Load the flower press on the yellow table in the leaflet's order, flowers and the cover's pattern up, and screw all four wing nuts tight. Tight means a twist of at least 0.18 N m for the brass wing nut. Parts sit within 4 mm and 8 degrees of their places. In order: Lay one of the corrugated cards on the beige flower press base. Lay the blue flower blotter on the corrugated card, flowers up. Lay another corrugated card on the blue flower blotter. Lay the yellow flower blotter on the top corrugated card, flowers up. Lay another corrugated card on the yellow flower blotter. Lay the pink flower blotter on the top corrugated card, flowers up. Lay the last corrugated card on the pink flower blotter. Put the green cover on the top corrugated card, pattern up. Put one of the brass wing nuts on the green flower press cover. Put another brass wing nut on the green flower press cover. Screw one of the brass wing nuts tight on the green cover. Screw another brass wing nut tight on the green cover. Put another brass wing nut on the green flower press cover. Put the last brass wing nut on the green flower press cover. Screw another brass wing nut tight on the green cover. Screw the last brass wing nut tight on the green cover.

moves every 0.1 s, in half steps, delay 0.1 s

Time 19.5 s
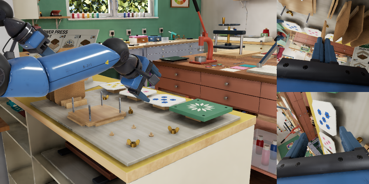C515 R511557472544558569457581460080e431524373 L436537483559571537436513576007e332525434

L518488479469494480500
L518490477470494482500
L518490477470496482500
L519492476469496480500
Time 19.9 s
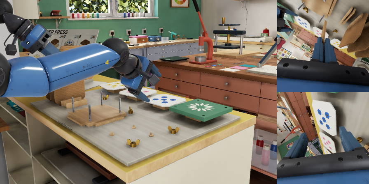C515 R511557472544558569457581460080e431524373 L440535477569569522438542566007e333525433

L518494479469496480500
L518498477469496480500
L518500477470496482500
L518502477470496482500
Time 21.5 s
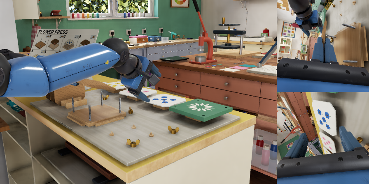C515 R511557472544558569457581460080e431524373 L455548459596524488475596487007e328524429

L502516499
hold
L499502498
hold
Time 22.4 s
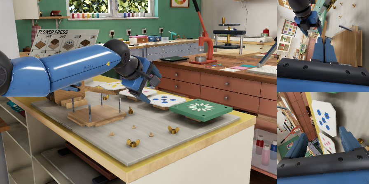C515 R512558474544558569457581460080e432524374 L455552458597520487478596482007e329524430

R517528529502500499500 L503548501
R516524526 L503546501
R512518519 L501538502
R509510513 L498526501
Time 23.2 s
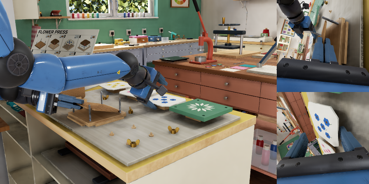C515 R517566481544557569457581461080e439520382 L456566459597520487478596482007e333525432

R500498500500500500476 L499500498500500500529
R501498502500500500460
R501496502500500500460
R501494502500500500460
R503492501
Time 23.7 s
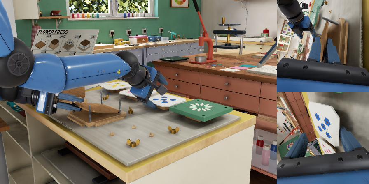C515 R517566482544557569457581461075e439520382 L456566459597520487478596482023e333525432

R503492501500500500460 L497500499
R503490501500500500460 L488500490
R502490504500500500461 L474498480
R502490504 L457498469503500501500
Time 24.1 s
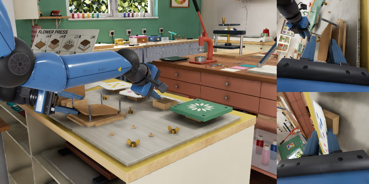C515 R518564482544557569457581461017e439520382 L454566458597520487478596482036e332525432

R501488502 L445498463506502503500
R503490501 L446494479516504510500
R503490501 L455492501528504515490
R503482501 L464490514533504519500
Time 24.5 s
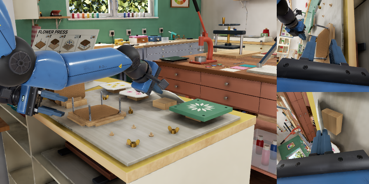C515 R518562483544557569457581460002e440520382 L443565452596527488472596491036e321522427

R498472501 L471490522533506519500
R484468495501500497500 L475490526533506519500
R466466486503500494500 L476490528533504519500
R445474477507502492500 L476488528533504519500
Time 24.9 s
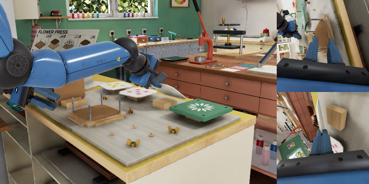C515 R516556482545556570458582461002e438521381 L437563457590543492459590516026e318519422

R428482470511502490500 L479488529533506519500
R420488467511502487500 L480488531533506519500
R415492467511502487500 L481488533533504519500
R413496467511502487500 L481488533533504519500
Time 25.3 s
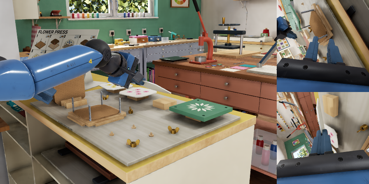C515 R500552475550547572464588467002e426525370 L432561464583556501448576539026e317519419

R412498465511502487500 L482488534533506519500
R414498464511502487500 L482488534533506521500
R416498465511502490500 L482488534533504521500
R420500467511502490500 L482486534533504519500
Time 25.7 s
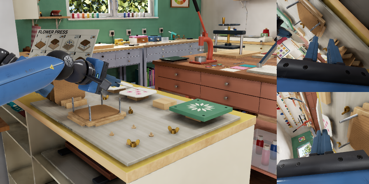C515 R481551467556536575472593475002e415527353 L428558472574566514440555559026e318519420

R423502470511504490500 L482486534533504519500
R429500472509502491500 L482486534533504519500
R437500474509502491500 L482486534533506519500
R448504478507502492500 L483484536533506519500
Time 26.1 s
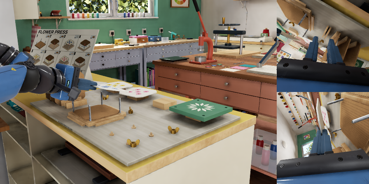C515 R464551460560527576479596482002e412525340 L424555479565571529436529572026e317519421

R457506482505502493500 L484484533531504520500
R474508489504500495500 L485486528526504516500
R492510497 L487490523522504511500
R500508500 L492494515513500507500
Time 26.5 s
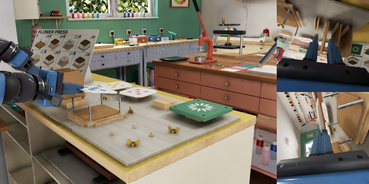C515 R456553457561521576483598486002e415524334 L420552486557571542437505578026e318520423

hold
L500500500
R500500500
R500502500
R500508500498502501500 L504506503
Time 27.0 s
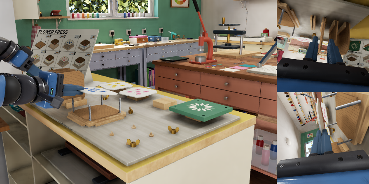C515 R456554457561522576483598486002e415524335 L420551487555571544437500578026e318520423

R501516502498504501500 L511514508501500502500
R504528503 L519522515
R505536504 L524528519
R504542503 L524530519
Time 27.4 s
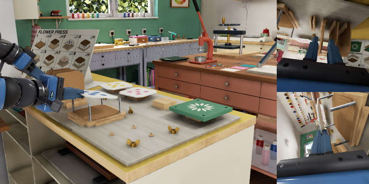C515 R457557458562522575482597486002e415525336 L422554489555571545437500578026e320521425

R503540501498502501500 L523528518
R500530500 L516522514
R500520500 L512514510
R500512500
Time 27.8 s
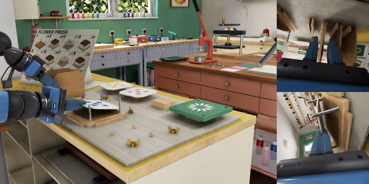C515 R457566458563523574482597485002e415525339 L427561493555571545437500578026e326523427

hold
hold
L500500500
R500500500500500500522 L500500500500500500474
hold
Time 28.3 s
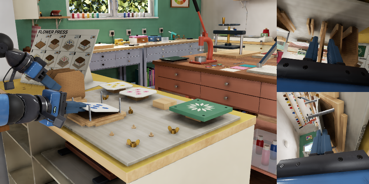C515 R457567458563523574482597485002e415526340 L427561493555571545437500578026e326523427

hold
hold
hold
hold
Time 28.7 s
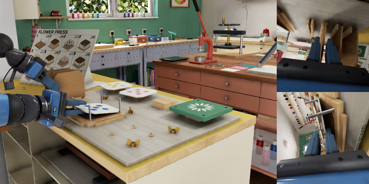C515 R457567458563523574482597486024e415526340 L427561494555571545437500578010e326523427

R499498498 L500496500
R488498490 L500484500
R476500481 L500466500
R464500469 L500440500
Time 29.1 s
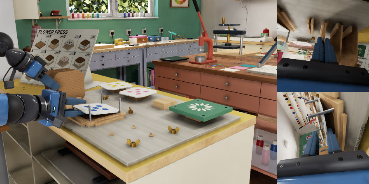C515 R456567457563523574482597485024e415525339 L427560494555571545437500578007e326523427

R456496462500498500521 L500422500
R463484468497498504500 L501418497494500497500
R482470482496498505540 L503426494487498493500
R514454506493496508540 L505450493480496488500
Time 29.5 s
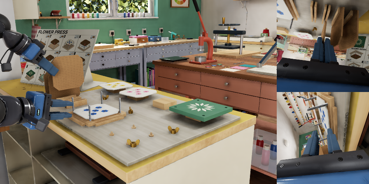C515 R448566450562524574481597484024e419524332 L427545493556571543437502578007e329524428

R544442524490494512540 L507476492474496484500
R561438536490492512536 L508490489470496482500
R568442539489492510500 L509496486469496480500
R576454537491494509500 L509498486469496480500
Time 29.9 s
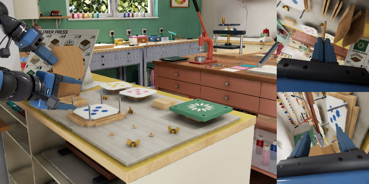C515 R456554454557534575474594477072e413523331 L429537491562572532436523573007e332525428

R580464537491494509500 L510498486469496480500
R585474537491494509500 L515500481470496482500
R588482535491494509500 L518502477470496482500
R590492534489494510500 L520504474469496480500
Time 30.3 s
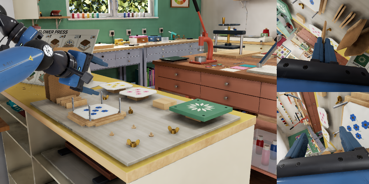C515 R476545463550544575468590469079e413527350 L432537487573567516440551561007e334525426

R589498533489494510500 L525506469469496480500
R588502531489494510500 L529506465470494482500
R585504528489494510500 L532508461470496482500
R568504523491494509500 L533510456469496480500
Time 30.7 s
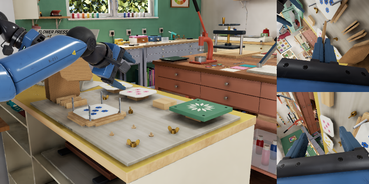C515 R494545470543552574464585462079e421527363 L437538481580559506445570546007e332524425

R548502514495496507500 L537510454469496480500
R523500506 L539512453469496480500
L537512454469496480500
L531514457470496482500
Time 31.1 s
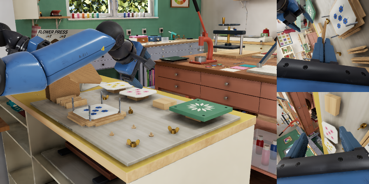C515 R505546473538557573461581457079e430525372 L445541471588547496456586526007e329524426

L530516462470496482500
R500500500 L528518467469496480500
L526520473469496480500
L522524477470496482500
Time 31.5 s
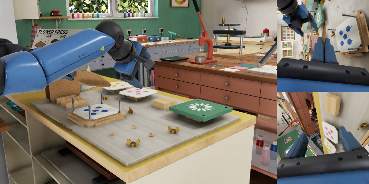C515 R505546473538557573461581457079e430525372 L452544462594531490469595503007e328524428

L516528483474496484500
L509526491484498490500
L503518496
L499508498
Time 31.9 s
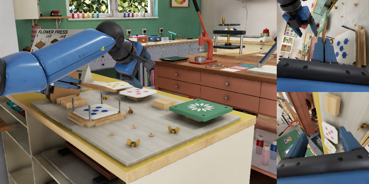C515 R505546473538557573461581457079e430525372 L456550459597519487480597484007e329524430

L498502501500500500500
hold
L500500500
hold
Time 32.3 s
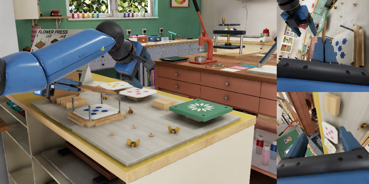C515 R505546473538557573461581457079e430525372 L456552459597518487480597484007e329524430

L499506498
L500516500501498497500
L502528499
L503538501501500497500
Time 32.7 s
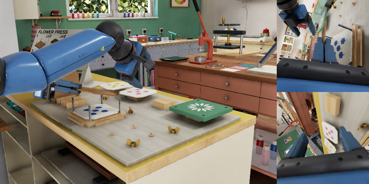C515 R505546473538557573461581457079e430525372 L456554459598517488481597484007e329524430

L503544501
L503542501
L501532502
L500522500
